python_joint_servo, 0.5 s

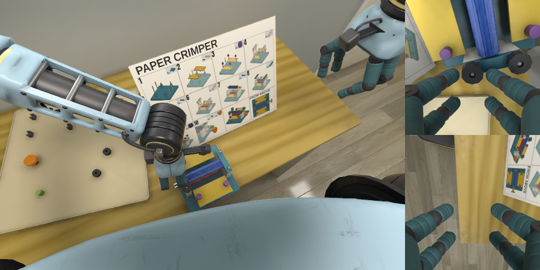R joints 101 91 -76 130 106 -109 28, 323 -343 305, 0 0 -100, 97 24 0, 40, tips 19 -28 131, 19 28 131, -19 28 131, -19 -28 132. L joints 107 12 -120 126 -89 63 -73, 276 31 98, 0 9 -100, -100 3 1, 28, tips 18 22 131, 19 -22 131, -19 -22 131, -19 23 131. Torso joints 762. Base. Head -13 63. Camera 114 -16 601, 44 -10 -89, -22 -98 0
right.servo_j([1.757, 1.592, -1.323, 2.276, 1.856, -1.901, 0.487])
right.gripper.move(0.040)
right.move_thumb(0.019, -0.028, 0.131)
right.move_index(0.019, 0.028, 0.131)
right.move_middle(-0.019, 0.028, 0.131)
right.move_ring(-0.019, -0.028, 0.132)
left.servo_j([1.867, 0.205, -2.101, 2.193, -1.561, 1.108, -1.277])
left.gripper.move(0.028)
left.move_thumb(0.018, 0.022, 0.131)
left.move_index(0.019, -0.022, 0.131)
left.move_middle(-0.019, -0.022, 0.131)
left.move_ring(-0.019, 0.023, 0.131)
torso.move(0.762)
base.move(0.000, 0.000, 0.000)
head.move(-0.221, 1.101)

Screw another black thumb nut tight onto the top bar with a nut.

right.servo_j([1.757, 1.593, -1.323, 2.276, 1.856, -1.901, 0.486])
left.servo_j([1.864, 0.197, -2.096, 2.187, -1.558, 1.111, -1.229])
left.gripper.move(0.001)
left.move_thumb(0.018, -0.009, 0.115)
left.move_index(0.019, 0.020, 0.105)
left.move_middle(-0.019, 0.020, 0.106)
left.move_ring(-0.019, -0.019, 0.106)
